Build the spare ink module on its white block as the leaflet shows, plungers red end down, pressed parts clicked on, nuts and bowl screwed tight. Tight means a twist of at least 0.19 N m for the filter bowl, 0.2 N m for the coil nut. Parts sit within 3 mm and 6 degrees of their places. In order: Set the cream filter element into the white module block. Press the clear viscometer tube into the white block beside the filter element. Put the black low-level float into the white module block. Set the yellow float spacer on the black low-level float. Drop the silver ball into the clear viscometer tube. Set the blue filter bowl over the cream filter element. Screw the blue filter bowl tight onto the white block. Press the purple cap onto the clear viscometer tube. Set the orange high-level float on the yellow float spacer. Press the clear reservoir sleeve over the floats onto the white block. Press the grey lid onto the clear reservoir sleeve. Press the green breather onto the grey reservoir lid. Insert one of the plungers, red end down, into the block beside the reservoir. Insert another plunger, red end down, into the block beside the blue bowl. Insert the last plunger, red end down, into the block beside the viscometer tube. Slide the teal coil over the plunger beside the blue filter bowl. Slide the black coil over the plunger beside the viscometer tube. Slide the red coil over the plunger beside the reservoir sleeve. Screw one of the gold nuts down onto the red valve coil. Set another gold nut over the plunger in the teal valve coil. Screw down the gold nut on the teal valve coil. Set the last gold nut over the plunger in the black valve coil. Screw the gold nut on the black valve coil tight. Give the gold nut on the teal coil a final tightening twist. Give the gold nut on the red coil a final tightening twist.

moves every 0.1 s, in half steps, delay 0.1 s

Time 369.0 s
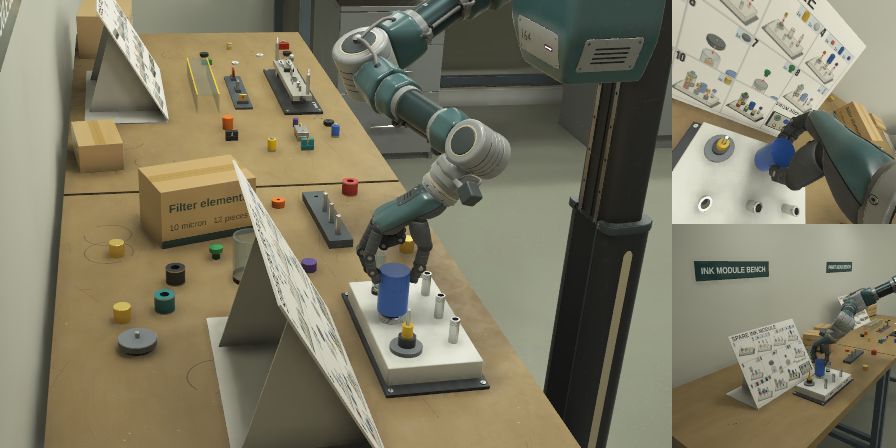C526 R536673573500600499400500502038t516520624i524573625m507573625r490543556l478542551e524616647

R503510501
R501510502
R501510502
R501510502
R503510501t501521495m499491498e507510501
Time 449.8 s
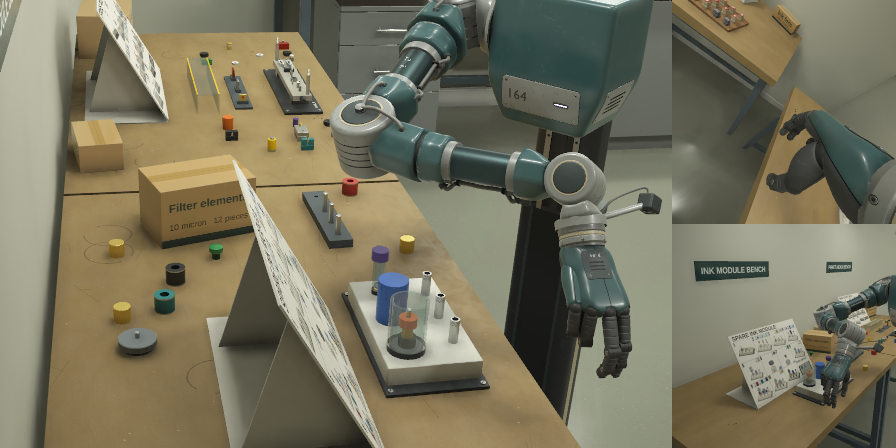C526 R598671525501600500517500401064t515508624i524586625m506587625r490541566l479539560e522626594

R448398534500558500500e472402490
R435412544500578500500e481408494
R424434549500588500500e484426499
R421450551501590502500
R421466551503590501500
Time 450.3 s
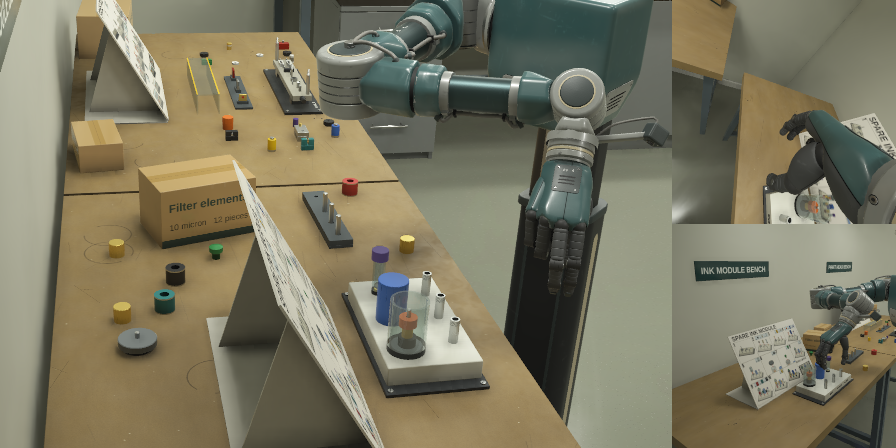C526 R584647534502600499464499407064t515508624i524586625m506587625r490541566l479539560e516604592

R422474548503590501500
R423482547503590501500
R427484546501590502500e504300520
R429482545501592502500e514280527
R421476547500600500500e521318536
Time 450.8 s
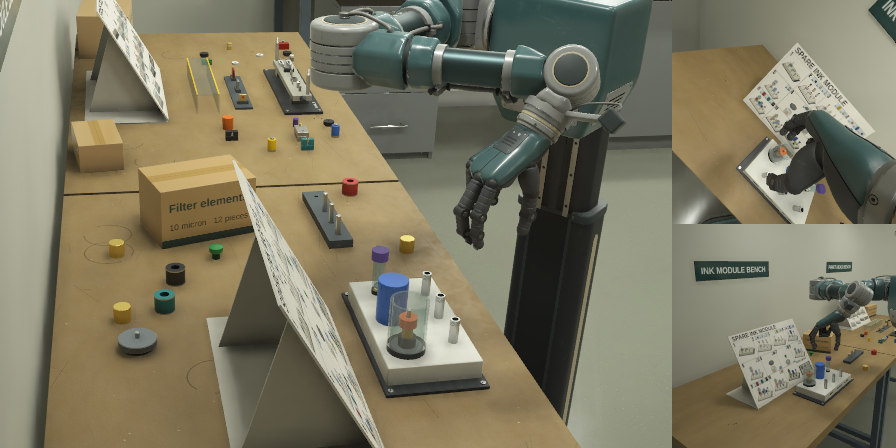C526 R565641546501600499410500457064t515508624i524586625m506587625r490541566l479539560e514589594

R422478541502598499500e519386535
R427484534502590499500e505440527
R427484529502590499500e493466524
R426484528502590499500e486476525
R427482525500590500500e481486524
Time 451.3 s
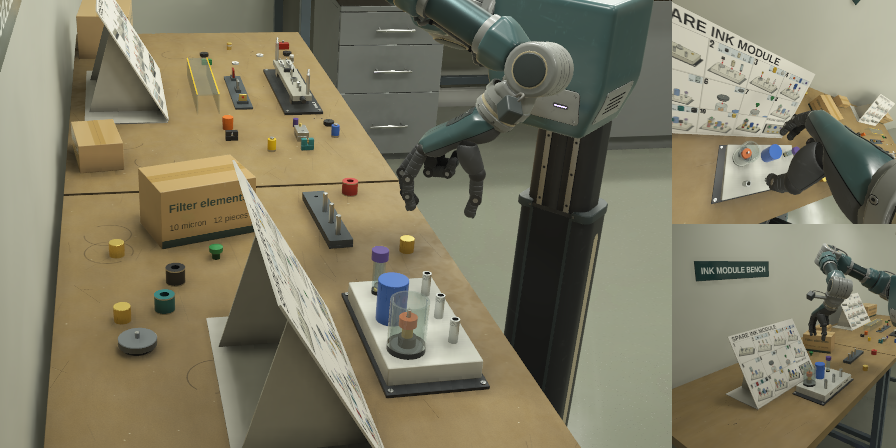C526 R543636556500600499411501545064t515508624i524586625m506587625r490541566l479539560e515558603

R431484523500590500500e471502522
R429486520502588499500e465512523
R429488515502588499500
R428486513500588500500
R429486511500588500500
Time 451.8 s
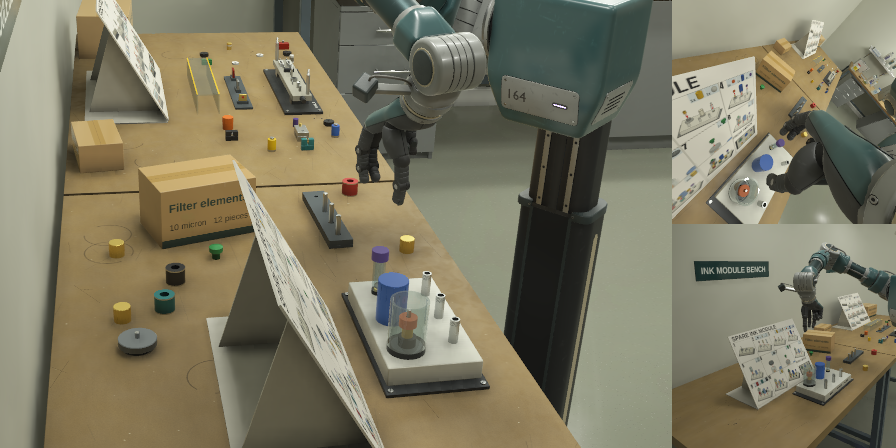C526 R526632561500600499463501593064t515508624i524586625m506587625r490541566l479539560e508559609

R430486508500588500500
R428486504500588500500
R427486503500588500500e472516524
R428486502500588500500e470522525
R428486500500588500500e468528529
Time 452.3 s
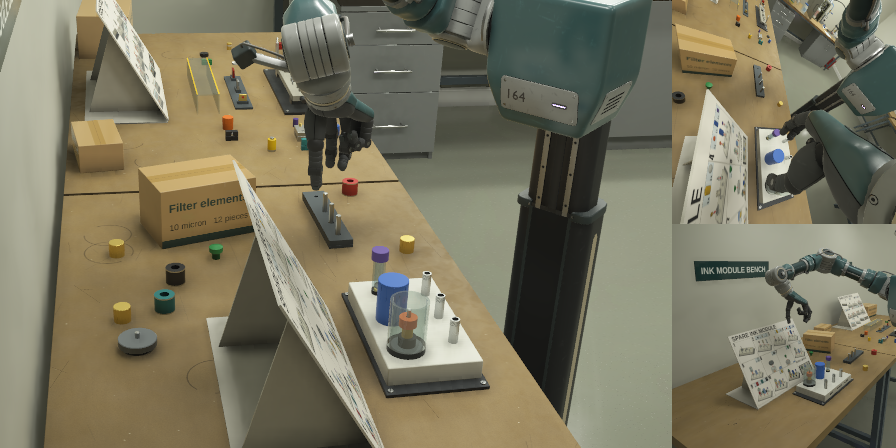C526 R504628562500600500548500588064t515508624i524586625m506587625r490541566l479539560e498565618

R426488501500588500500e469526530
R425486499500588500500
R425486499500588500500
R423486500500588500500
R421486501498588501500
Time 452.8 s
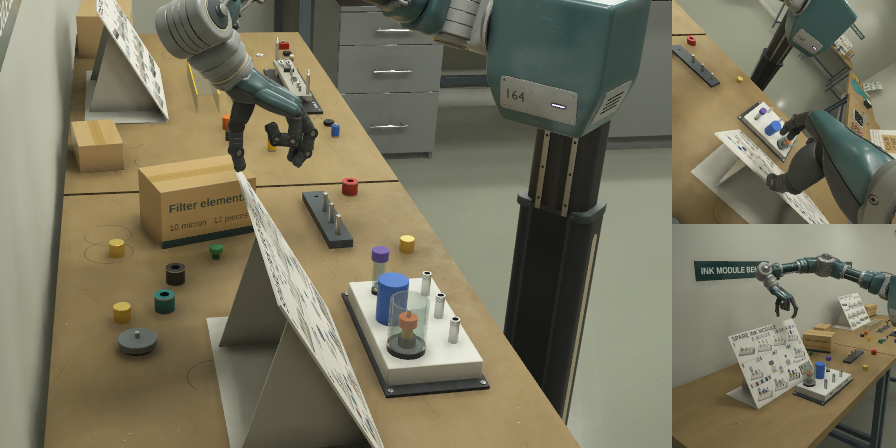C526 R486625562500600501594499535064t515508624i524586625m506587625r490541566l479539560e492569625

R419484500499588503500
R417486501499588503500
R414492500500588500500
R411504499500588500500e479528538
R411524499498588501500e476534544
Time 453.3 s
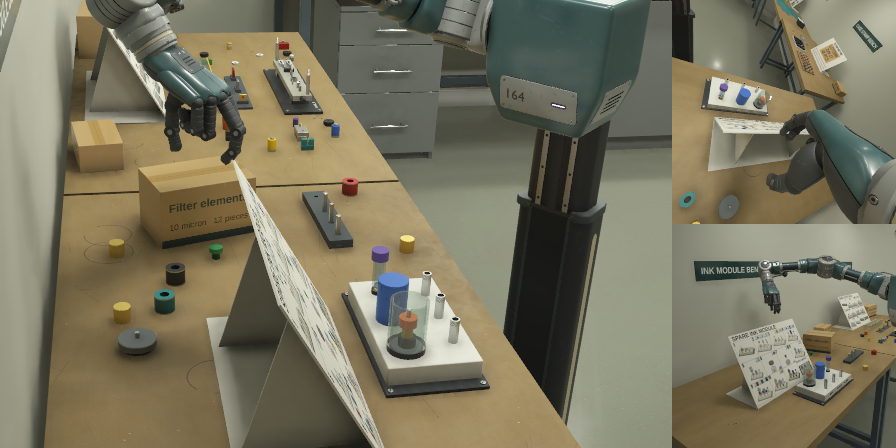C526 R461623562501600501587500450064t515508624i524586625m506587625r490541566l479539560e485573637

R416546499498588501500e479528545
R432574500498588501500e479528554
R452602498501584502500e481536553
R474632498501566502500e485548540
R490654498499546503500e485566519
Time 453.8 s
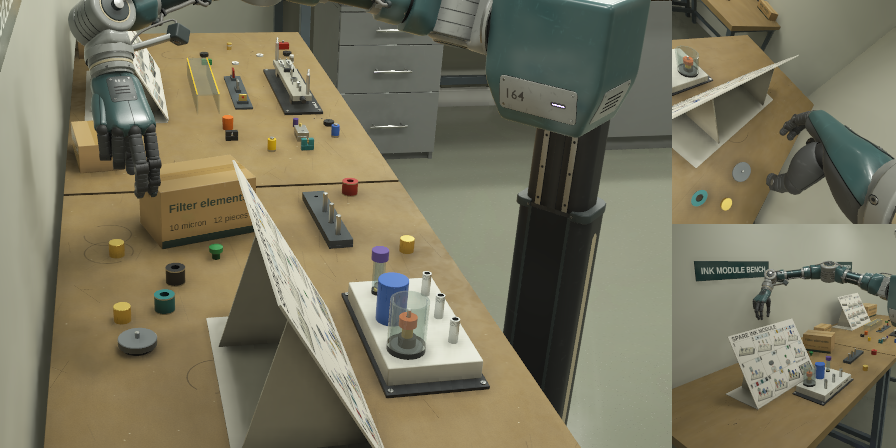C526 R443637562501600500534500406064t515508624i524586625m506587625r490541566l479539560e481578648

R502660499499524503500
R504644500
R507590501
R507536501
hold
